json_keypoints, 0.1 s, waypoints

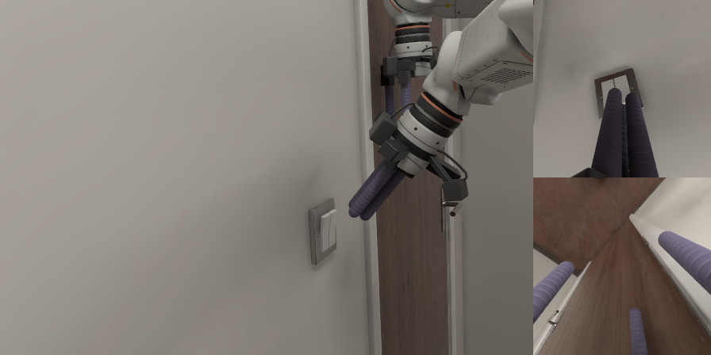R 619 -294 1327, 0 0 -100, 0 100 0, 116. L 628 19 1234, 64 0 -77, 8 99 7, 8. Camera 381 713 1403, 49 -86 -15, -87 -49 -7
{"right": {"points": [619.5, -294.2, 1447.2, 619.5, -362.1, 1327.1, 619.4, -226.1, 1327.2]}, "left": {"points": [551.3, 18.7, 1326.3, 629.5, 33.1, 1235.2, 627.3, 4.9, 1233.3]}}

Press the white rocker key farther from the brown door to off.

{"right": {"points": [619.6, -294.2, 1447.0, 619.6, -362.2, 1327.0, 619.6, -226.2, 1326.9]}, "left": {"points": [555.7, 19.5, 1322.4, 632.3, 29.9, 1230.1, 630.7, 9.6, 1228.7]}}
